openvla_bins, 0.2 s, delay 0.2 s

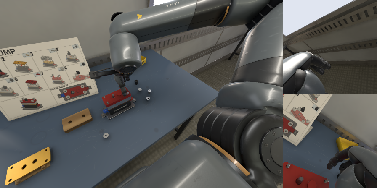R -85 -36 467, 1 67 75, -32 -71 63, 46, tips 16 4 124, 27 88 125, 6 44 75, -13 40 67. L -620 295 103, -1 67 74, 97 17 -14, 96, tips 17 13 122, 29 -106 123, 6 -107 125, -18 -107 121. Base. Camera 1285, 0 -67 -74

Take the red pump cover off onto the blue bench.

123 131 126 128 120 120 121 128 128 128 128 128 128 128 128 128 128 128 128 128 128 128 128 128 128 255 128 128 128 128 128 128 128 128 128 128 128 128 128 128 128
